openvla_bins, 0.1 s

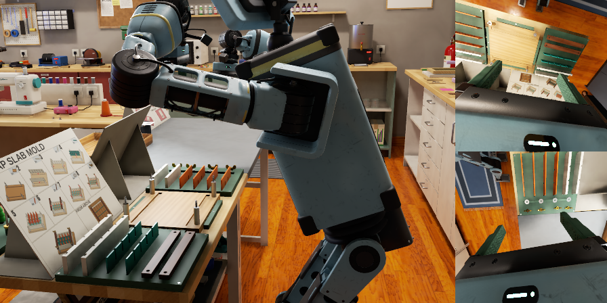R -4 -197 1770, -6 99 8, -100 -7 0, 110. L -135 -159 1292, 2 97 26, -19 26 -95, 110. Base. Camera 555, -2 -96 -26

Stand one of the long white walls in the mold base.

125 134 125 128 134 127 255 128 128 128 128 128 128 255 128 128 128
